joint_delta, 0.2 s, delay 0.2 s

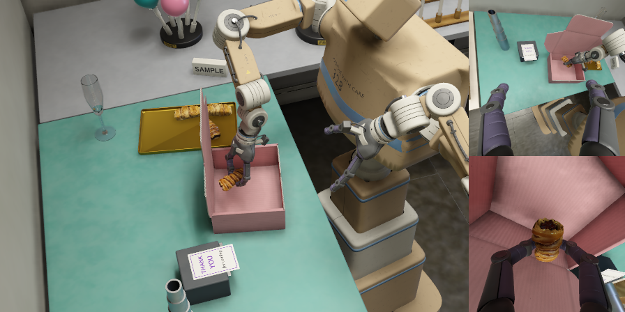R joints 99 5 -116 98 -63 -14 87, 423 -95 107, 31 2 -95, -10 100 -1, 25, tips 0 -21 145, 0 20 146. L joints 124 67 -55 139 -84 34 -110, 307 241 451, 48 -47 -74, -42 -87 27, 126, tips 0 75 146, 0 -74 147. Torso joints 608. Base. Camera 902 1130 1628, -25 -63 -73, -90 44 -7

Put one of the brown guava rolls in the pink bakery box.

R415435438337593483417484t500502500i500497499 L508493501492493506499500 T495 B500500500
